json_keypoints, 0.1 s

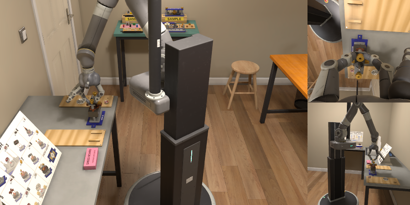R 338 299 983, 0 0 -100, 59 81 1, 20, tips 0 -19 175, 30 124 157, 0 24 179, -30 125 157. Base. Camera -1010 835 1863, 69 -49 -54, -58 -82 -1
{"arm": {"points": [337.3, 298.6, 1102.6, 325.8, 282.9, 982.5, 349.4, 315.5, 982.7], "thumb": [0.0, -19.1, 174.6], "index": [30.3, 124.4, 157.0], "middle": [0.0, 24.4, 179.2], "ring": [-30.3, 124.8, 156.6]}, "base": [0.0, 0.0, 0.000]}

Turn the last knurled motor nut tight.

{"arm": {"points": [348.8, 282.4, 1101.9, 337.5, 266.8, 981.9, 360.3, 298.1, 981.9], "thumb": [0.0, -22.2, 175.8], "middle": [0.0, 19.9, 177.6], "ring": [-30.3, 124.3, 157.4]}, "base": [-0.1, 0.0, 0.000]}
